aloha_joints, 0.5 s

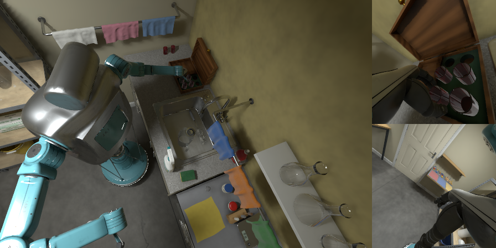R joints 115 67 -121 117 -78 115 12, 291 -402 332, 0 0 -100, -82 -58 0, 96, tips 15 -12 123, 21 106 124, 4 106 125. L joints -11 37 29 76 4 -68 66, 240 698 64, 0 0 -100, 0 -100 0, 55, tips 15 -12 125, 21 -82 126, 5 -81 125. Torso joints 546. Base. Camera 470 -226 1278, -3 42 -91, 91 39 15
[-0.197, 0.644, 0.514, 1.332, 0.074, -1.184, 1.159, 0.57, 0.015, -0.012, 0.125, 0.021, -0.082, 0.126, 0.005, -0.081, 0.125, 2.002, 1.173, -2.104, 2.038, -1.363, 2.001, 0.214, 1.00, 0.015, -0.012, 0.123, 0.021, 0.106, 0.124, 0.004, 0.106, 0.125, 0.546, 0.000, 0.000, 0.000]

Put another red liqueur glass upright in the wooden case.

[-0.239, 0.676, 0.559, 1.463, 0.062, -1.363, 1.203, 0.59, 0.015, -0.011, 0.125, 0.021, -0.083, 0.126, 0.005, -0.081, 0.125, 2.003, 1.172, -2.103, 2.038, -1.361, 2.003, 0.215, 1.00, 0.015, -0.012, 0.123, 0.021, 0.106, 0.124, 0.004, 0.106, 0.125, 0.546, 0.000, 0.000, 0.000]
